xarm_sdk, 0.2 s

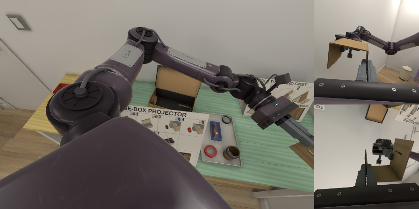R 551 -145 1184, 14 99 1, -98 14 -13, 2. L 480 -64 1171, -14 -99 0, -99 14 4, 2. Base. Head 54 54. Camera 99 58 1499, 34 48 -81, 81 -59 0
right.set_servo_cartesian([551.4, -144.6, 1184.1, -84.0, 82.7, -2.3])
right.set_gripper_position(14)
left.set_servo_cartesian([479.9, -64.0, 1171.1, 94.8, -87.6, -12.9])
left.set_gripper_position(14)
base.move(0.0, 0.0, 0.0)
head.move(54.1, 54.0)

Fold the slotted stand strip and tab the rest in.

right.set_servo_cartesian([542.2, -143.5, 1184.2, 85.9, 80.2, 167.9])
right.set_gripper_position(0)
left.set_servo_cartesian([489.3, -65.5, 1171.3, 268.4, -74.7, -186.0])
left.set_gripper_position(0)
head.move(54.0, 53.9)
